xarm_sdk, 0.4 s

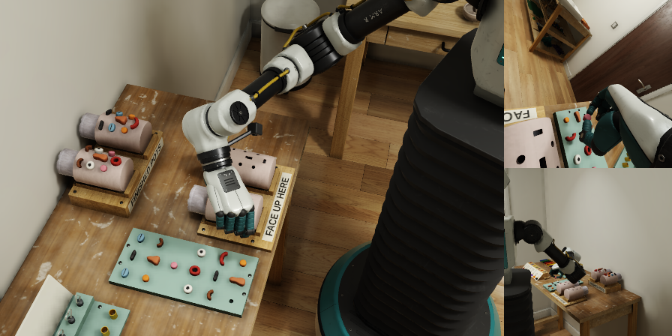R 456 -314 99, 25 15 -96, 34 91 23, 2, tips 17 34 106, 18 58 108, 6 44 67, -10 41 60, -22 40 55. Base. Camera 948 95 1107, -50 -38 -78, -61 79 1
arm.set_servo_cartesian([456.0, -314.1, 98.9, 166.5, 10.3, 156.9])
arm.set_gripper_position(22)
arm.move_thumb(17.2, 33.6, 106.3)
arm.move_index(18.2, 58.1, 108.4)
arm.move_middle(6.1, 43.9, 67.5)
arm.move_ring(-9.7, 41.4, 59.9)
arm.move_little(-21.7, 40.3, 54.6)
base.move(0.0, 0.0, 0.0)

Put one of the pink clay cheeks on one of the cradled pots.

arm.set_servo_cartesian([386.6, -353.3, 109.4, 158.1, 17.0, 155.1])
arm.set_gripper_position(2)
arm.move_thumb(17.8, 37.5, 104.2)
arm.move_index(19.2, 53.3, 106.2)
arm.move_middle(6.1, 44.9, 64.6)
arm.move_ring(-10.7, 42.1, 57.4)
arm.move_little(-21.6, 41.3, 52.8)
base.move(0.1, 0.1, 0.0)
